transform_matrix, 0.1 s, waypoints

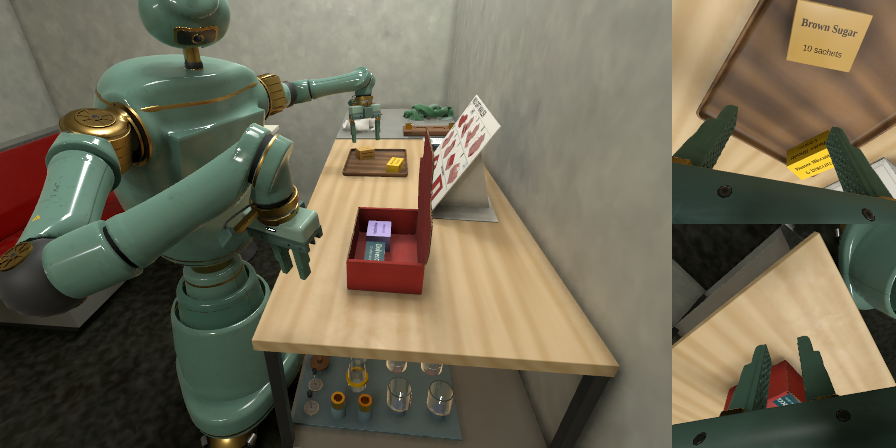R 474 -201 943, 1 20 -98, -100 2 0, 26. L 221 645 907, 13 -14 -98, 71 71 -1, 84. Base. Camera 776 -584 1300, -43 75 -50, 88 48 -4
right matrix: -0.023 -1.000 0.005 0.474 -0.979 0.023 0.202 -0.201 -0.202 0.000 -0.979 0.943; gripper: 0.026
left matrix: -0.694 0.708 0.133 0.221 0.693 0.707 -0.144 0.645 -0.196 -0.008 -0.981 0.907; gripper: 0.084
base: 0.000 0.000 0.000

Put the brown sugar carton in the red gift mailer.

right matrix: -0.035 -0.999 0.006 0.474 -0.979 0.036 0.201 -0.201 -0.201 0.002 -0.980 0.942
left matrix: -0.706 0.694 0.138 0.190 0.681 0.720 -0.135 0.706 -0.193 -0.001 -0.981 0.902
